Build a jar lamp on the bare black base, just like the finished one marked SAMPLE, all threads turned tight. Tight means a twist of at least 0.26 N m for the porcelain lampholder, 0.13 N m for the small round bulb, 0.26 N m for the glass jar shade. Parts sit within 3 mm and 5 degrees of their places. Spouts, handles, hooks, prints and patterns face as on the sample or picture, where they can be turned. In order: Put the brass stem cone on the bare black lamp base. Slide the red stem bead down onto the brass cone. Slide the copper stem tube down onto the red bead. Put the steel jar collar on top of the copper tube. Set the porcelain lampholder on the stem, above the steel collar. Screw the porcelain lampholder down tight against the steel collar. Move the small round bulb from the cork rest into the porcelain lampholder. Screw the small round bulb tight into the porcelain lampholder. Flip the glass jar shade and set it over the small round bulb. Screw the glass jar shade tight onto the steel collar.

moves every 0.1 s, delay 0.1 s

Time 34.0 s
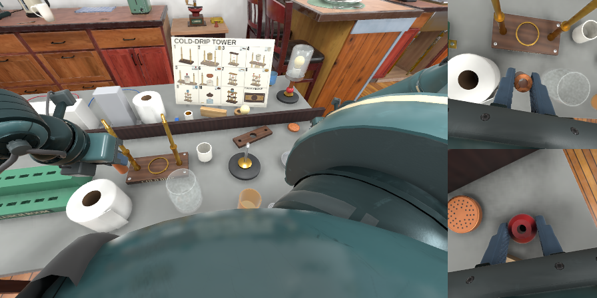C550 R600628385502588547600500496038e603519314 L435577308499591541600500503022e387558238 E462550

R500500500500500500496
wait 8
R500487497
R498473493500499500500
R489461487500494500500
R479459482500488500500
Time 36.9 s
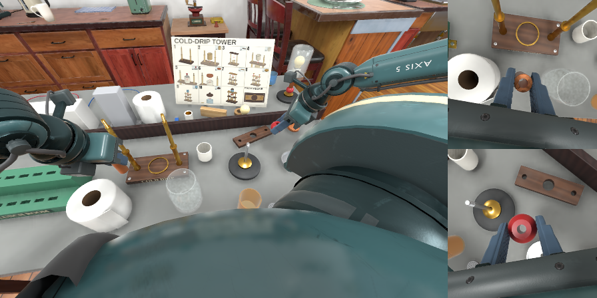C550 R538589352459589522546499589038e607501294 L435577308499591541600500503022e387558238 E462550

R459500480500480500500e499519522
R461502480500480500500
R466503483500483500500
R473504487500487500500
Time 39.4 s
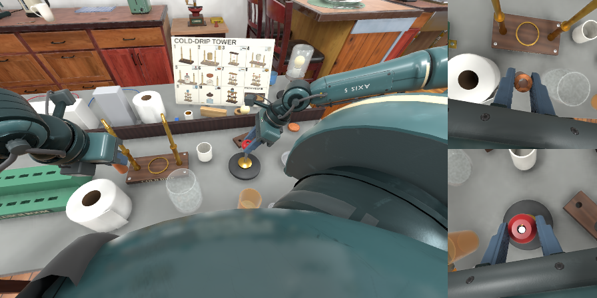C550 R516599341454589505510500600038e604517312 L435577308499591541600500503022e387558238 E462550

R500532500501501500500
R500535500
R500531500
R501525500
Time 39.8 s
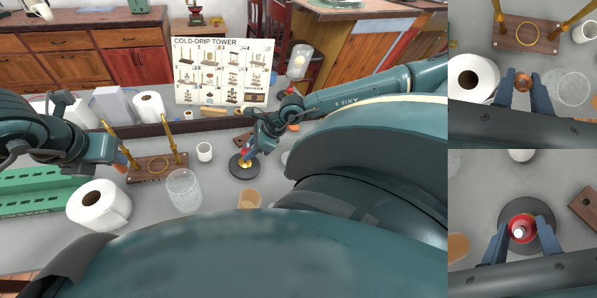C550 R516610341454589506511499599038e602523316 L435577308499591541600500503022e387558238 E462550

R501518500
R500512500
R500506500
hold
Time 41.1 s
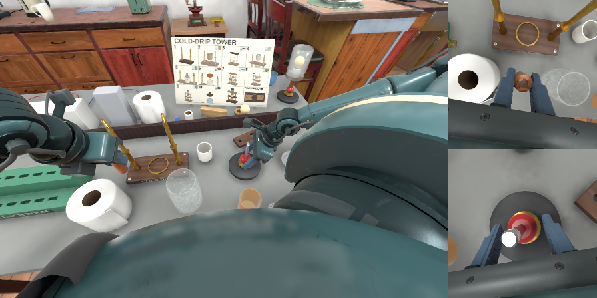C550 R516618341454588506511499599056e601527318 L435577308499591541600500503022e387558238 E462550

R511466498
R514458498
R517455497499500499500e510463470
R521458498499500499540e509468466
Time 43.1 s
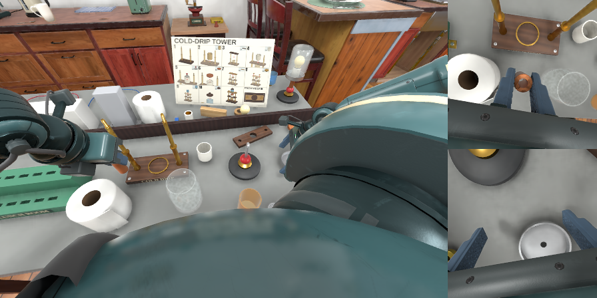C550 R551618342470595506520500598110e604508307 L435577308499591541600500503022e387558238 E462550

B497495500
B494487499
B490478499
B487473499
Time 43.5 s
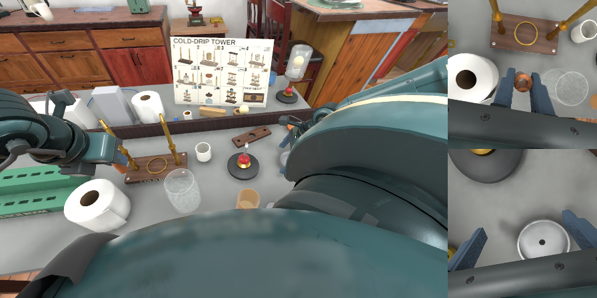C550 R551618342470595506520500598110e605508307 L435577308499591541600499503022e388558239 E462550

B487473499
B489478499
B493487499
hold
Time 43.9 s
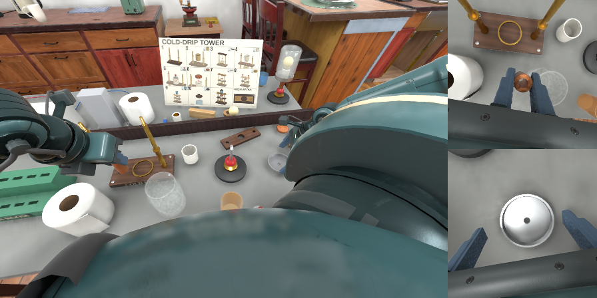C550 R551618342470595506520500598110e604508307 L435577308499591541600500503022e387558238 E462550

hold
hold
hold
hold
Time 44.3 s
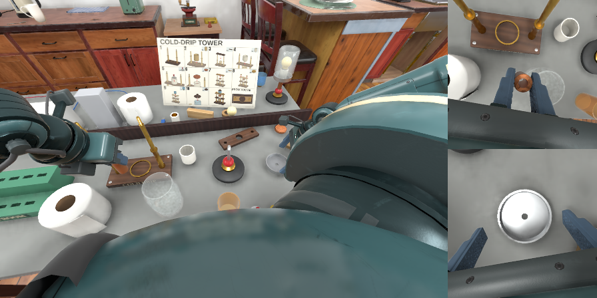C550 R551618342470595506520500598110e605508307 L435577308499591541600500503022e387558238 E462550

hold
hold
R497512502 L512501505500503500500
R494523504 L526503511500507500500
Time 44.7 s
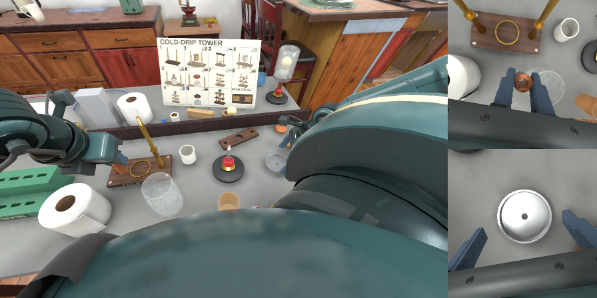C550 R551618342470595506520500598110e604508307 L435577308499591541600500503022e387558238 E462550

R494527503 L540505517500510500500
R497523502500500500475 L548505520500512500500
R499513500 L552506521501514500500
L553506521501514500500
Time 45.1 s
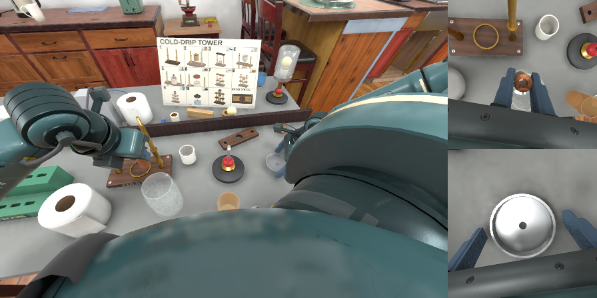C550 R549628343470595505520500598106e603516312 L450579314504592540600500490022e394558248 E462550

R500500500 L554506521500514500500
L554506521500514500500
L554506521500514500500e538500525
R500500500500500500494 L553507521500514500500
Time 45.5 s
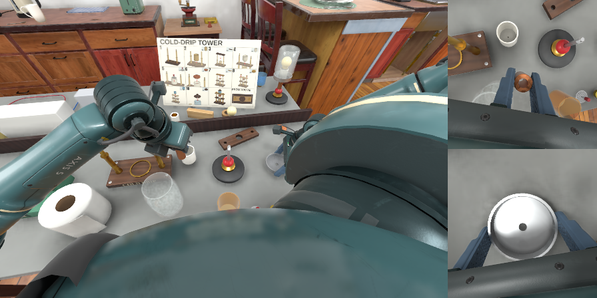C550 R549629343470595506520500598090e603517313 L472582323512592539596500471022e408557261 E462550

L552506520500514499500
L548506519501513499500
L540504516501510500500
L528503511500507500500
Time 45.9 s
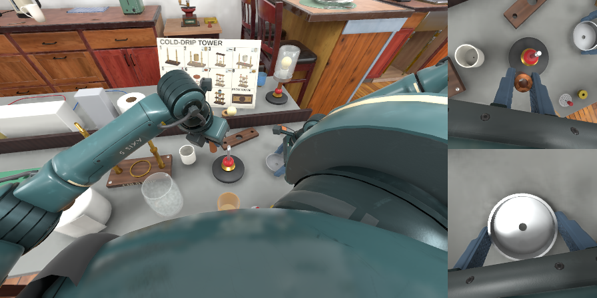C550 R549629343470595506520500598089e603517313 L493585331519591536588500453022e424555270 E462550

L515501506500504499500
L505501502
hold
hold
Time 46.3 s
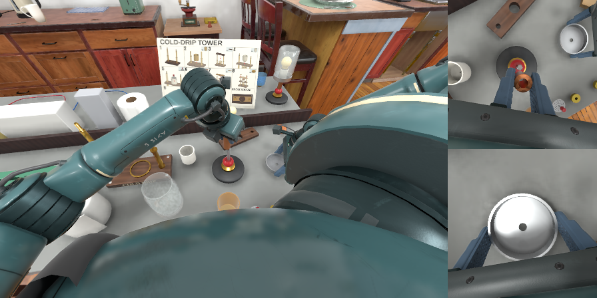C550 R549629343470595506520500598089e603517313 L501586335522591535585500447022e431554272 E462550

L503501507
L505503513
L505506511
L502508505
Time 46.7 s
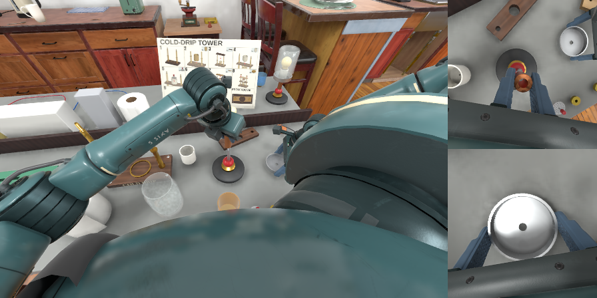C550 R549629343470595506520500598089e603517313 L501586337522591535585500447022e433553273 E462550

L500508501
L500507500
L500504500
hold
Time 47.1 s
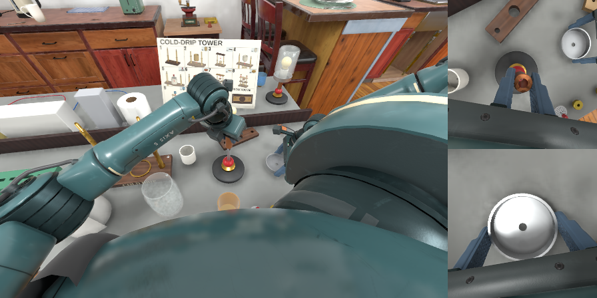C550 R549629343470595506520500598089e603517313 L502590339522591535585500447022e434555273 E462550

hold
hold
L501503501497500502500
L501506502495501504500
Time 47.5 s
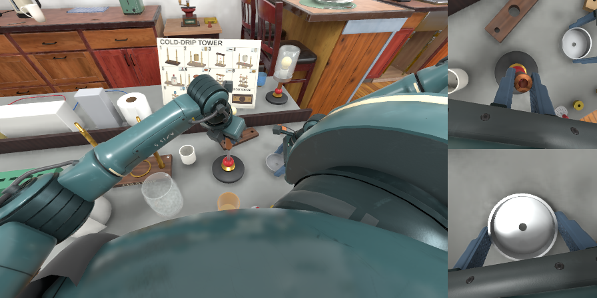C550 R549629343470595506520500598089e603517313 L502590339522591535585500447022e434555272 E462550

L501507501496501503500
L500507500
L499507499502499498500
L498505499505499497500
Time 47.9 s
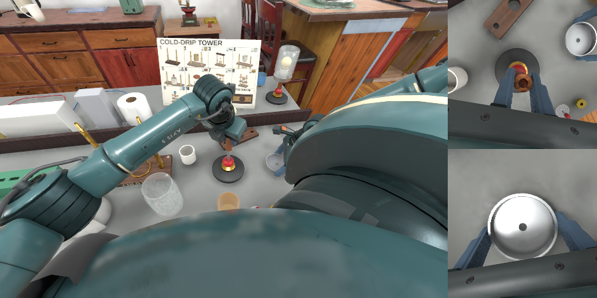C550 R549629343470595506520500598089e603517313 L502593339519593530584500446022e437554273 E462550

L498503498504500497500
L499501499
L499500500500500500500
hold
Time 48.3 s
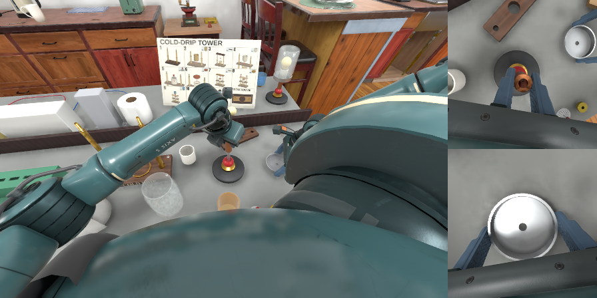C550 R549629343470595506520500598089e603517313 L502594339522591535585500447022e434557272 E462550

L499501500
L500511500
L500522500500500501500
L499527500
L499524500
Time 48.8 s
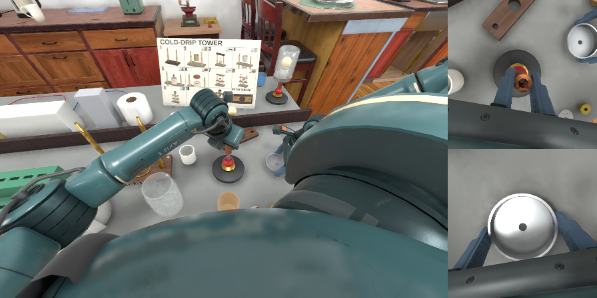C550 R549629343470595506520500598089e603517313 L502599339522591535584500447022e434558271 E462550

L499518500e503511496
L499513500
hold
L499502500
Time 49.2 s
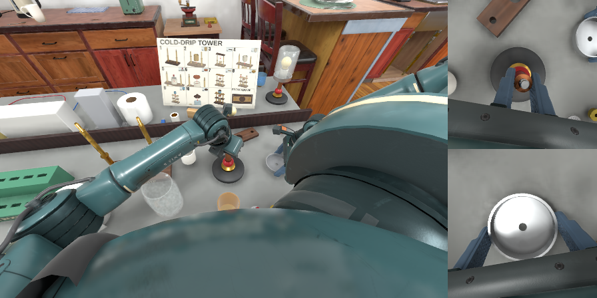C550 R549629343470595506520500598089e603517313 L502607339522591535584501446022e435563270 E462550

hold
hold
L499500500500499500518
hold
L500500500500500500500
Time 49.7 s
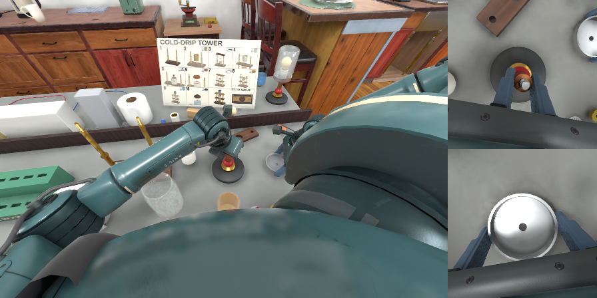C550 R549629343470595506520500598089e603517313 L502608339521591535585501447026e435563269 E462550

hold
hold
hold
R500493500
R501480499
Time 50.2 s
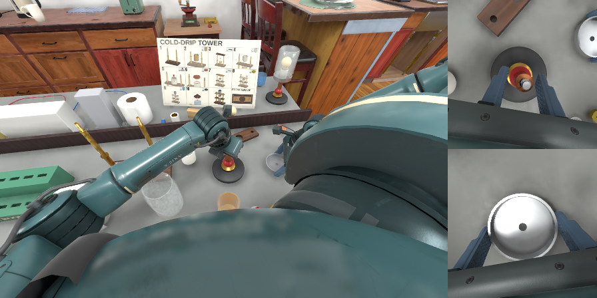C550 R549629343470595506520500598089e603517313 L502608339521591535585501447040e435563269 E462550

R497466498 L499494498
R489455496500499500500 L498484495
R477452496500498500500 L494472492500499500540
R468454495500498500500 L489463488500498500540
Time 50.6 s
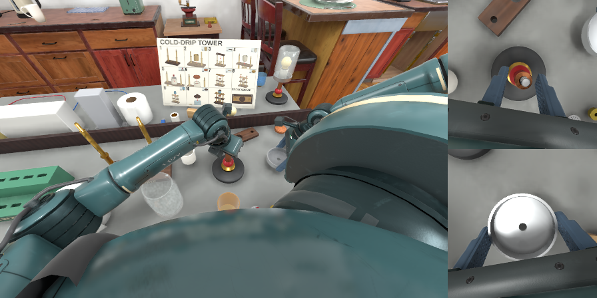C550 R547617342470595506519500598089e604509308 L501605338521591535585501447040e434562270 E462550

R461459494500498500500 L480463483499496501540
R458462494 L470471477498492501540
R455466494500498501500e499520512 L463481474498489501540
R453469494500498501500 L458489472498487501540
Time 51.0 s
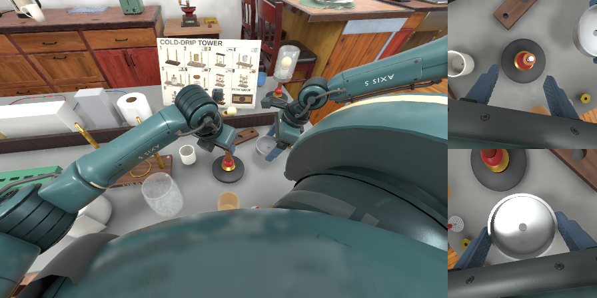C550 R532599340470595505517500599089e604506306 L494591331519592535588501452069e425558269 E462550

R450478496500498500500 L457494471498487501500
R448490498500498500500 L456498470497486501500
R453500500 L456501470497486500500
R463504501 L456503470497486500500
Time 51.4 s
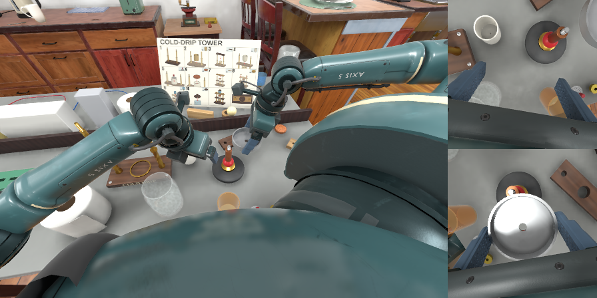C550 R511589338470595504514500599089e600525319 L477587319511593535595501469105e411559262 E462550

R476504500 L457505469497486501500
R489502500 L459507470497486501500
L466508475498488501500e474499474
L474507481498491501500e478494479
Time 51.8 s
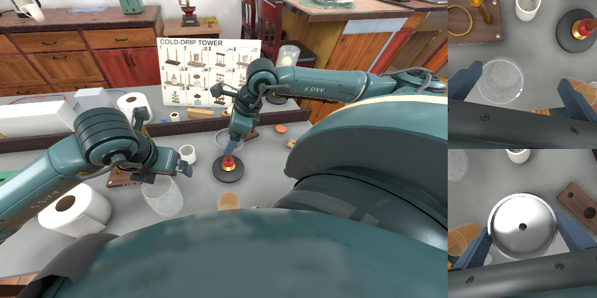C550 R500591338470595504513500599089e592543327 L460588306504594533599500488109e398561250 E462550

L484504488499495500500
R500500500 L493502494499498500500
hold
hold
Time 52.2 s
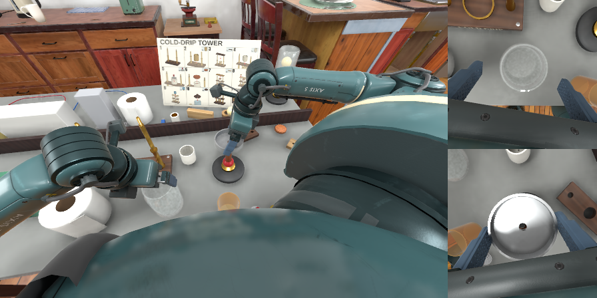C550 R501591338470595504513500599089e592543327 L452590301501595532600500497109e392560244 E462550

hold
R500504499
R500509498
R501511498
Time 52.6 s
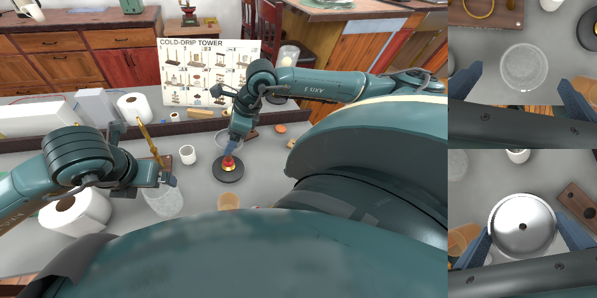C550 R500591338470595504513500599089e592543327 L452590301501595532600500497109e392560244 E462550

R500509499
R500509500
R500509500
R500509500
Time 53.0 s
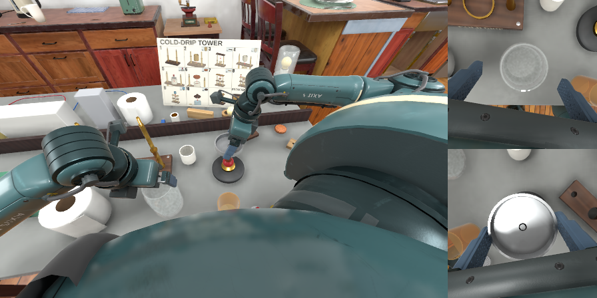C550 R501595338470595504513500599089e592544326 L452590301501595532600500497109e392560244 E462550

R500507500
R500505500
hold
hold
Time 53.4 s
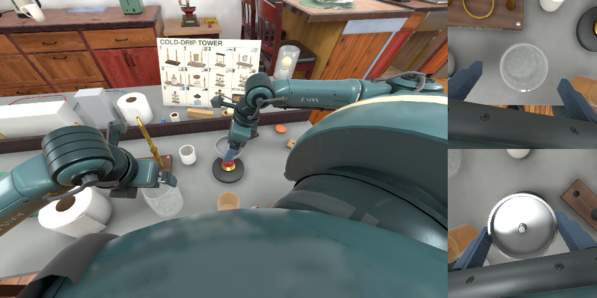C550 R500598338470595504513500599089e592545326 L452590301501595532600500497109e392560244 E462550

R500501500500500500518
hold
hold
hold
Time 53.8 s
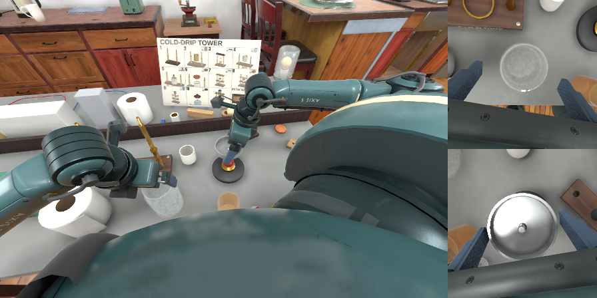C550 R501599338470595504513500599106e592545326 L452590301501595532600500497109e392560244 E462550

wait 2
R500493500
R500481500
R495470505501502501460
R486466515501505502460
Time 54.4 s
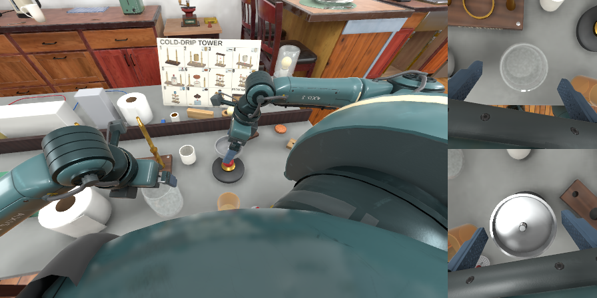C550 R501595338470595504513500599107e592544326 L452590301501595532600500497109e392560244 E462550

R475474526501510502460
R466489536501513503464
R461503540502515503500
R462512541502516503500
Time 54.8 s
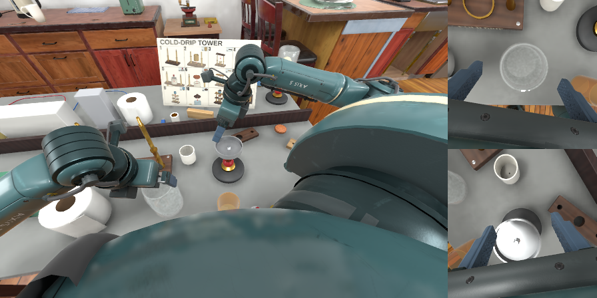C550 R491585347467594509525499597075e581552332 L452590301501595532600501497109e392560244 E462550

R463515541503515504500
R463517542503515504500
R463518541503515504500
R463518541503515504500
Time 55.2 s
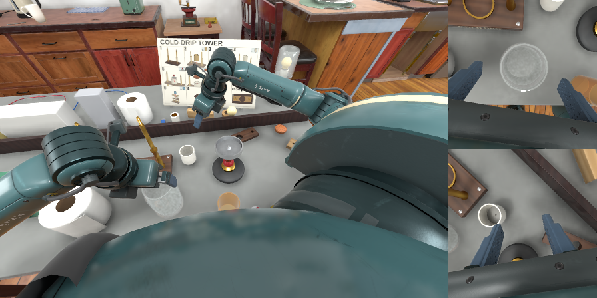C550 R475590364466592519545499589057e564562337 L452590301501595532600501497109e392560244 E462550

R464519542503515504500
R465519542503515504500
R465520541503515504500
R465521541503515504500
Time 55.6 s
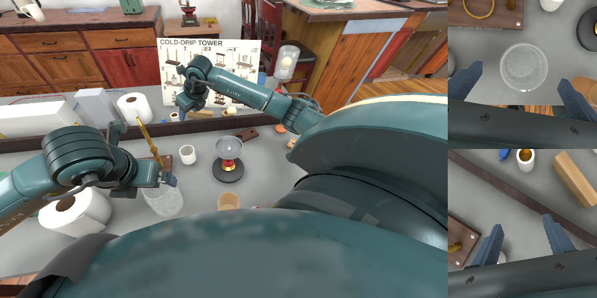C550 R460598381467590528563499578057e547566339 L452590301501595532600501497109e392560244 E462550

R466522540503514503500
R467522540503514503500
R471520535503512503500
R478517527503510503500
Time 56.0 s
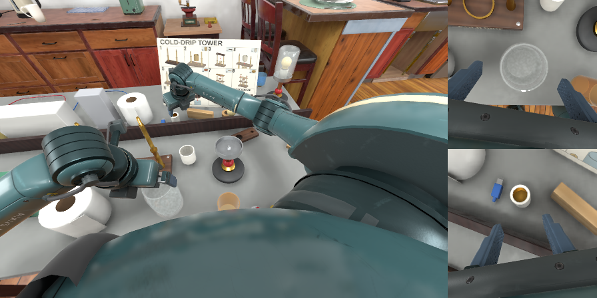C550 R446606397470588537577500563057e527566339 L452590301501595532600501497109e392560244 E462550

R487510517503506502500
R495505508 L500500500
hold
hold
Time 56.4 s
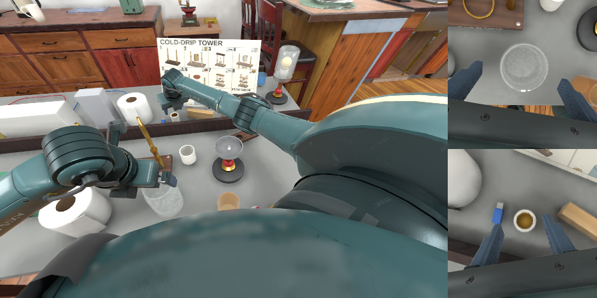C550 R439610405471586543583500556057e516564337 L452590301501595532600500497109e392560244 E462550

hold
R499509503
R498518505499501500500
R496525506
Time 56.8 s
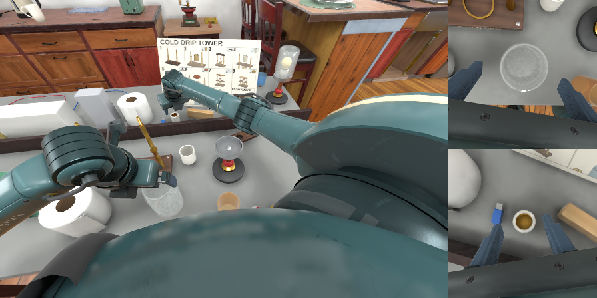C550 R439612405471585543583500556057e516564337 L452590301501595532600500497109e392560244 E462550

R496524507
R497521505
R498516503
R499509501
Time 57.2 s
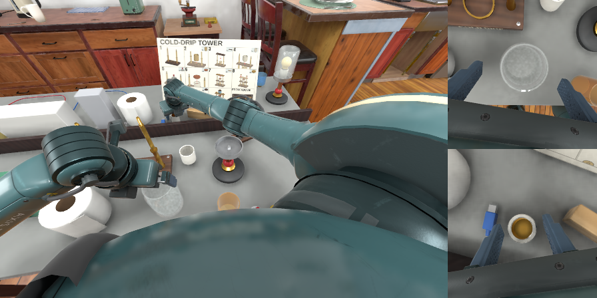C550 R438621408471586542583500555057e509563334 L452590301501595532600500497109e392560244 E462550

hold
hold
R501500500500500500460
R501500500500500500460
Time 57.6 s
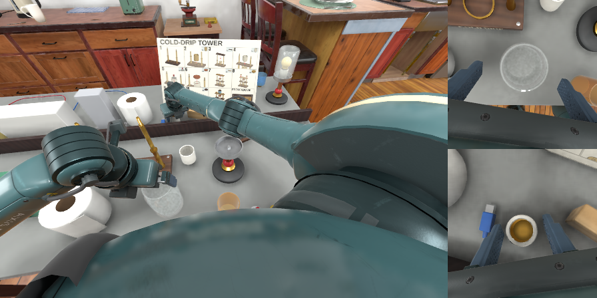C550 R438624408471586543583500555057e507563333 L452590301501595532600500497109e392560244 E462550

R500500500500500500460
R500500500500500500460
R500500500500500500490
R500500500500500500490
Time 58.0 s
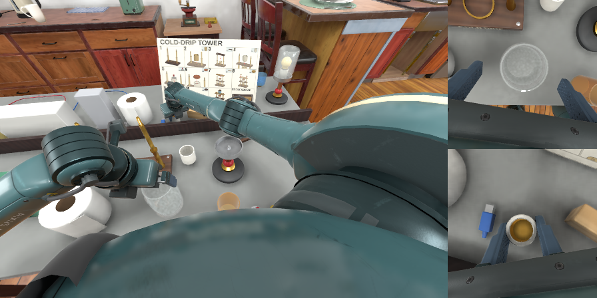C550 R438624408471586543583500555037e507563333 L452590301501595532600500497109e392560244 E462550

R500500500500500500490
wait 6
R499500500
hold
hold
hold
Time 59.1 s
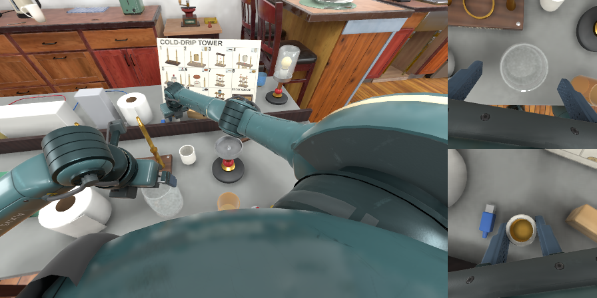C550 R438624408471586543583500555037e507563333 L452590301501595532600500497109e392560244 E462550

R502488497
R505474494
R511461489500497500500
R517456484500494500500
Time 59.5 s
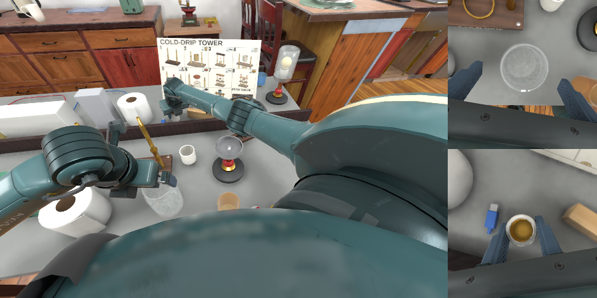C550 R439617406471586543583500556037e512564335 L452590301501595532600500497109e392560244 E462550

R525458477499490500500
R531463472499486500500
R535469468499484499500
R536473466499483500500
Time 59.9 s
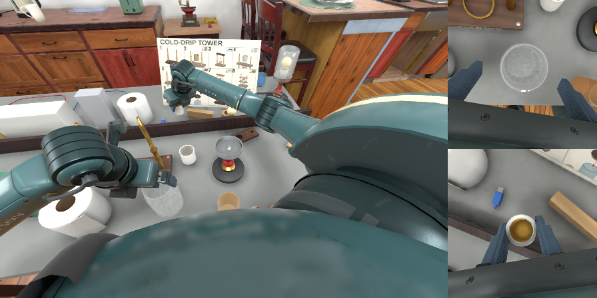C550 R449601396465586538573500568037e531565340 L452590301501595532600500497109e392560244 E462550

R537477464499483500500
R539481463499484500500e552497495
R539483463499484500500
R539483462499484500500
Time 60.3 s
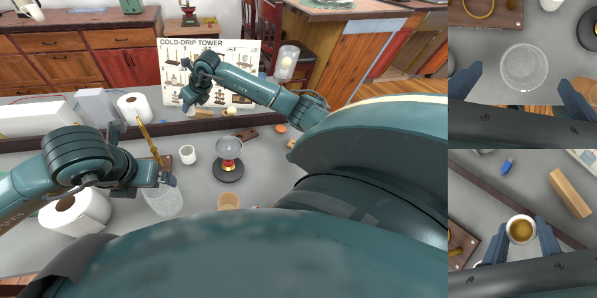C550 R465592381458586528557501582037e553564339 L452590301501595532600500497109e392560244 E462550

R538483462500484500500
R538484461500484500500
R539486461500483500500
R539487461499483500500
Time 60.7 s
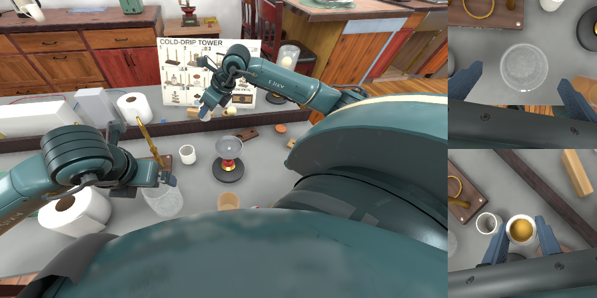C550 R481585366452586518537501593037e575558335 L452590301501595532600500497109e392560244 E462550

R540490461499484500500
R539493460500484500500
R538498460500484500500
R536501462500485500500
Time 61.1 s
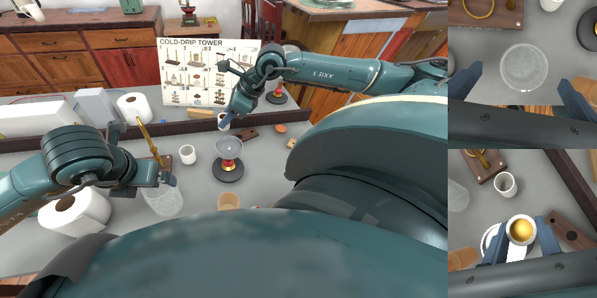C550 R498582349449586507515500599037e595538324 L452590301501595532600500497109e392560244 E462550

R530503470500488501500
R522503479500492501500
R511502490
R504500497500498500500
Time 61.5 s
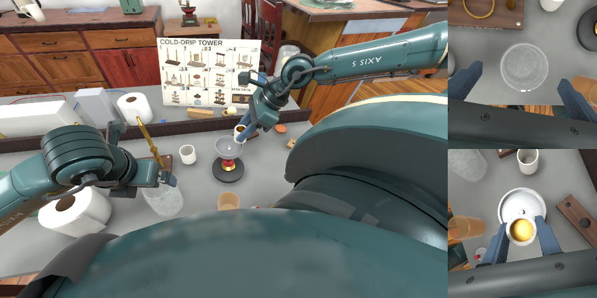C550 R509583338448586500500500600037e602510311 L452590301501595532600500497109e392560244 E462550

hold
R500500501
R498501501
R489505501
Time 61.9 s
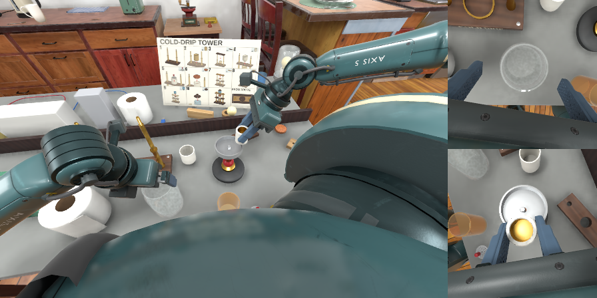C550 R509583338448586500499500600037e603509310 L452590301501595532600500497109e392560244 E462550

R479508501
R477510501
R482511502
R490511501 L500500500
